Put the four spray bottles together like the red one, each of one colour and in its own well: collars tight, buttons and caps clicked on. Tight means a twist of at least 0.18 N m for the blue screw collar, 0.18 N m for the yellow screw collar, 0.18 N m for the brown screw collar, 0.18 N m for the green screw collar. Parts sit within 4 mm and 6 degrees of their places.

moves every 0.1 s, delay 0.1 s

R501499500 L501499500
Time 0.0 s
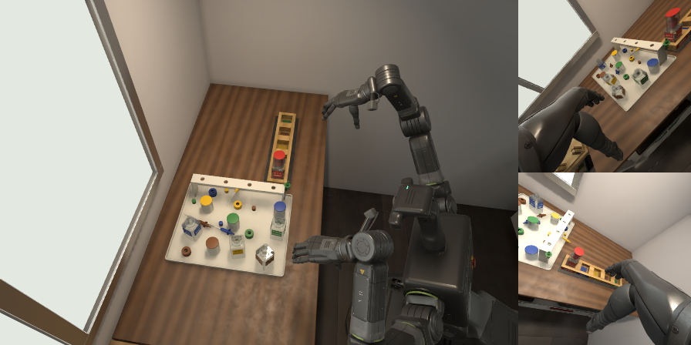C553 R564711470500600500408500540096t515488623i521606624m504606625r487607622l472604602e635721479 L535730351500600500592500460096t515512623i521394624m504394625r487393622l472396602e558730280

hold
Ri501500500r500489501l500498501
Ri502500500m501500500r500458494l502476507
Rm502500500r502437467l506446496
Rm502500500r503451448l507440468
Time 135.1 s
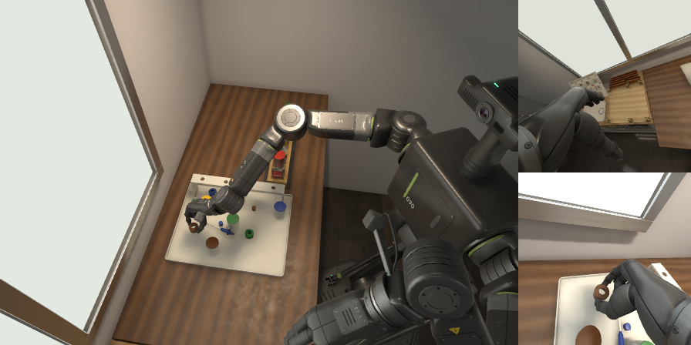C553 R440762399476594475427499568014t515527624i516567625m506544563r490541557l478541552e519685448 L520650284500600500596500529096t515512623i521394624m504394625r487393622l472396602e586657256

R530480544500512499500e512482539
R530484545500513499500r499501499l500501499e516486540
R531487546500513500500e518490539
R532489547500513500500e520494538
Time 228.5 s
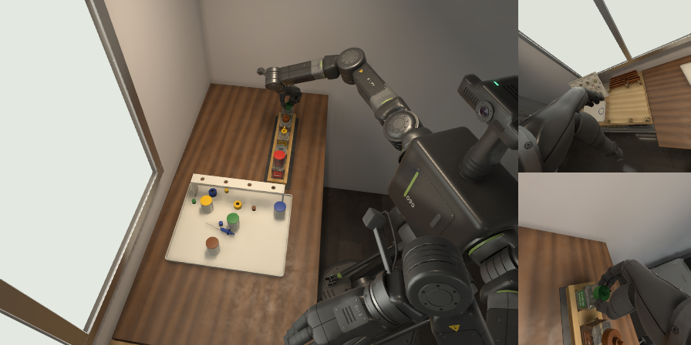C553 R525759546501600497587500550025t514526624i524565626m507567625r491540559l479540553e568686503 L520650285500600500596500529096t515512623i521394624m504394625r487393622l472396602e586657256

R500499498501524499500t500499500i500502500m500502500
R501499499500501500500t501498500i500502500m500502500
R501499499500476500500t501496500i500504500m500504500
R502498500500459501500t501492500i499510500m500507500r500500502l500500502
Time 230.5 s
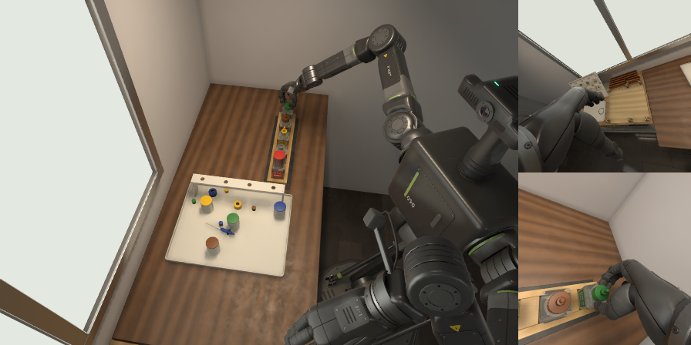C553 R525759546502600497432503573027t515524624i524567625m506565625r490540566l479539559e597660507 L520650285500600500596500529096t515512623i521394624m504394625r487393622l472396602e586657256

Rt501512498i499495499m500496498
R500499499500512500500t501511498i499494499m500494498r500500497l501500497
R500499499501531499500i499493498r500500497
R499499498501545499500t501512497r500500497l501501498
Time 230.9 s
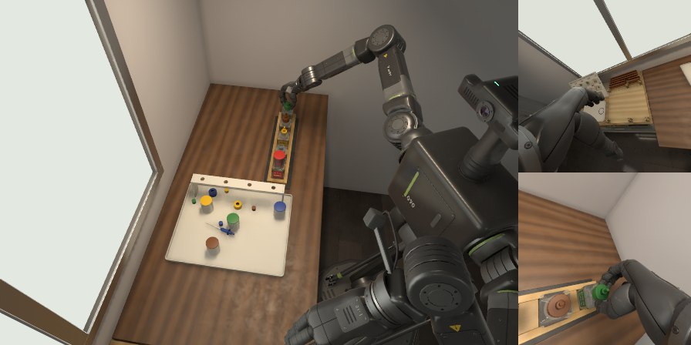C553 R525759546502600497448503586025t515526624i524567626m506565625r490540562l479540556e597662507 L521650285500600500596500529096t515512623i521394624m504394625r487393622l472396602e586657256

R499499499501550499500t502514496i499492498m500493497r500500497l500500498
R500499499501553498500t502515496i499492498m499492497r500500497l500500498
R500499499501553498500t503515496l500500498
R500499499501553498500r500501498l500501498
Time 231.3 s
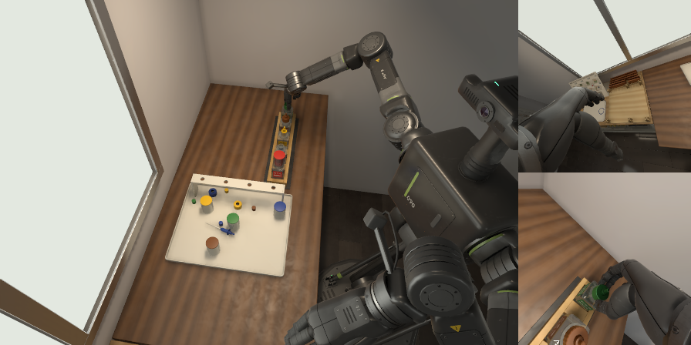C553 R525759546501600498519502598024t514526624i524566625m506565625r490540559l479540553e587670508 L520650285500600500596500529096t515512623i521394624m504394625r487393622l472396602e586657256

R500499499501554498500
R500499498501554498500t501508498i499495499m500496499
R500499498501554498500t500501500i500499500m501500500r500499501l500499501
R501499498500544498500t500499500i500501500m500501500
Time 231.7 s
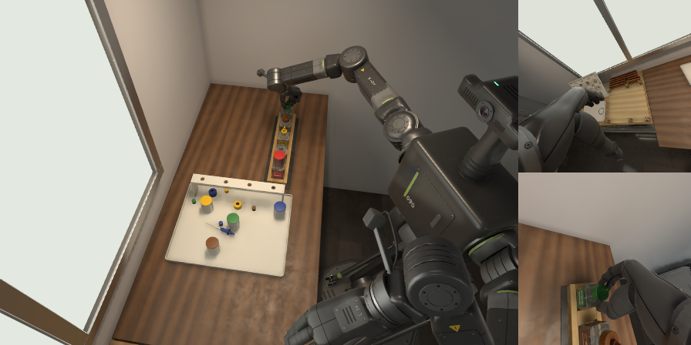C553 R524759546501600498582500558025t514526624i524567626m506565626r490540558l479540552e572683505 L520650285500600500596500529096t515512623i521394624m504394625r487393622l472396602e586657256

R501500498500525499500t500499500i500502500m500502500
R501499499500498500500t501498500i500502500m500502500
R501498499500470501500t501498500i500502500m500503500
R502498500500451501500t501493500i500507500m500509500r500500502l500500502
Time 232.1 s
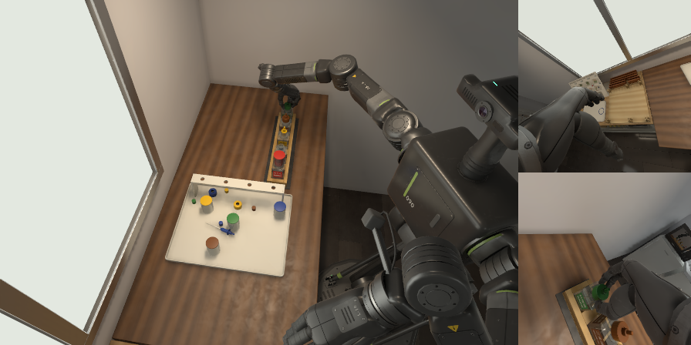C553 R524760546501600498584500554030t514523624i524569626m506568626r491539558l478540553e571684505 L520650285501600500596500529096t515512623i521394624m504394625r487393622l472396602e586657256

R502498499499444501500r500500504e539469511
R501498499499442501500r500500503l500500504
R500499498499442502500r500500502
R500499499499442501500r500500502l500500503
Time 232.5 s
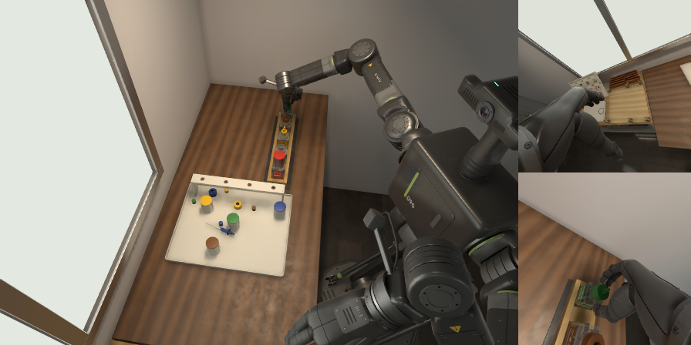C553 R524760546502600498518502598043t515518624i524576626m506576626r491539562l478540557e586671508 L520650285500600500596500529096t515512623i521394624m504394625r487393622l472396602e586657256

R500498499499442501500r500500502
R500498499499448502500t500505500i500494500m500495500r499501503l501499502e526481498
R501498499499461502500
R500498500499471501500t500505500i500494500m500495500r500501502
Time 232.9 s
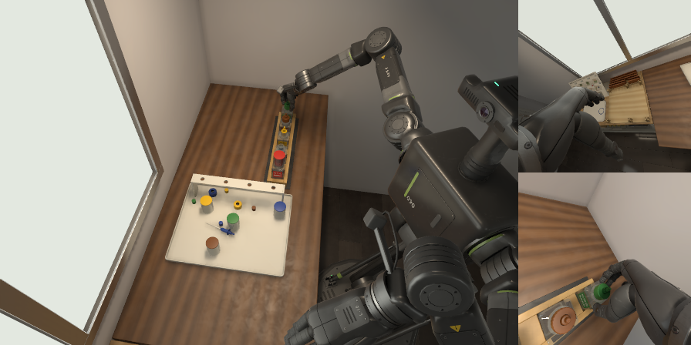C553 R525760545502600498448503585036t515521624i524571626m506572626r490540565l479539559e597662507 L521650285500600500596500529096t515512623i521394624m504394625r487393622l472396602e586657257

R500498500499476501500t500504500i500493500m501494500
R500499499499477501500t500504500i500493500m501495500
R500498499500481501500t500504500i499493500m500494500e491490497
R499498500501488501500t500499500i499497500m500499500
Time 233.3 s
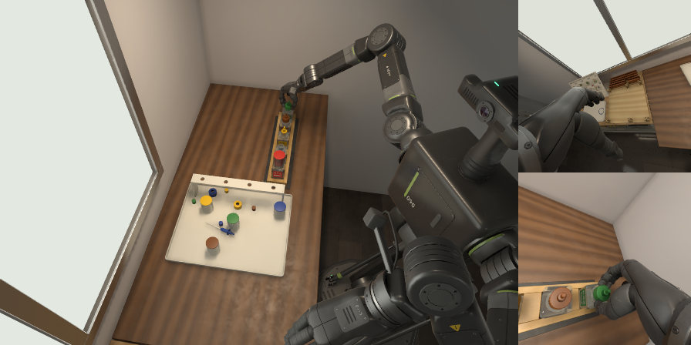C553 R525759545502600497423503564027t515524625i524565626m507566626r490540566l479539559e595658506 L520650285500600500596500529096t515512623i521394624m504394625r487393622l472396602e586657256

Rt500506499i499496499m500498499r500500499
Rt500513497i499494498m500496498r500500497l500501498
Rt501518495i499492497m500493497l501500497
Rt501516496r500500497l501500497
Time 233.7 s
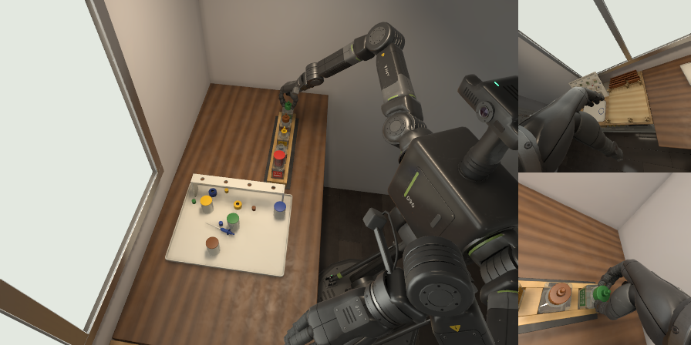C553 R525759546501600498421502561024t515525624i524564626m506566625r490540564l479539557e595658506 L520650285500600500596500529096t515512623i521394624m504394625r487393622l472396602e586657256

Rt501516496i499490497m499492497r500500497l501500497
Rr500500497
Rr500500497l500500498
R500499498500502500500t501521494i498488497m500490497r500500497l500500498
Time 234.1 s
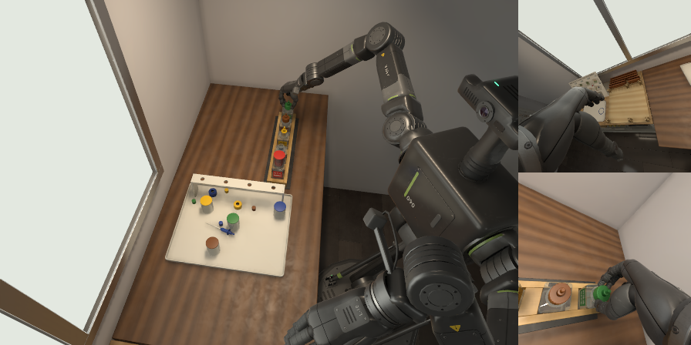C553 R525759546501600498421502561024t515526624i524564626m506565625r491540560l479539554e595658506 L520650285500600500596500529096t515512623i521394624m504394625r487393622l472396602e586657256

R500499498500509499500t502525492i497486496m500488496l500501498
R500499498500518499500t502526491i497486495m500488495r499501498
R500499499500525500500i498486495l500501499
R500498499501529500500r500501499l500501499
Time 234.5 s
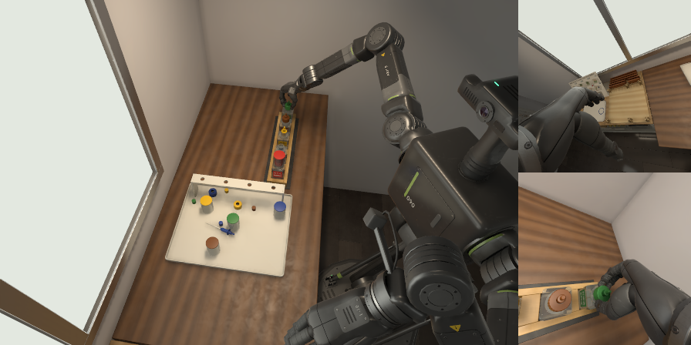C553 R524760545502600497436503577023t514526624i524563626m506565625r490541558l479540552e595659506 L520650285500600500596500529096t515512623i521394624m504394625r487393622l472396602e586657256

R500498499501531499500r500501499
R500498499501531499500
R500499499500531499500
R500499499500531499500t505526492m499487495r500501499l500501499
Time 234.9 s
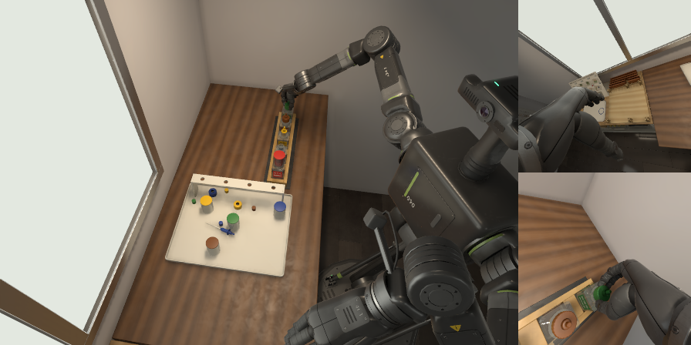C553 R525759546501600498476502597023t513526624i525563626m506565625r490542557l479541552e592663507 L520650285500600500596500529096t515512623i521394624m504394625r487393622l472396602e586657256

R500499498500530499500
R500499498501530499500
R500499499501531499500
R500499499500530499500
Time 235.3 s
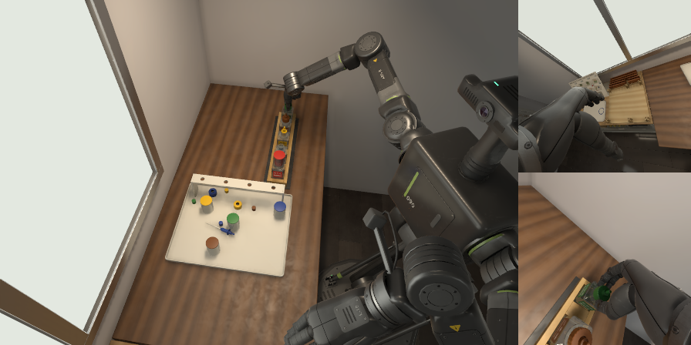C553 R525760546501600498519502598023t514526624i525563626m506565625r490542556l478542551e586669508 L520650285500600500596500529096t515512623i521394624m504394625r487393622l472396602e586657256

R500499499500530499500
R500498499500530499500
R500498499500530499500
R500499499501531499500
